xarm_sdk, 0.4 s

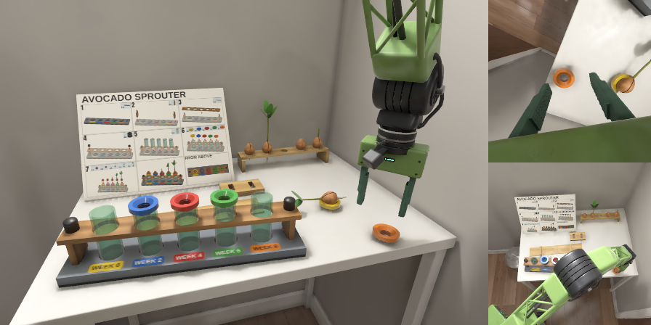R 882 -203 83, 0 0 -100, 8 100 0, 69. Base. Camera 310 -217 402, 79 47 -40, 51 -86 -1
arm.set_servo_cartesian([882.1, -203.0, 83.4, 179.9, -0.2, 175.4])
arm.set_gripper_position(565)
base.move(0.0, 0.0, 0.0)

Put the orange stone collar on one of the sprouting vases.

arm.set_servo_cartesian([896.6, -222.9, 48.4, 180.1, 0.2, 175.4])
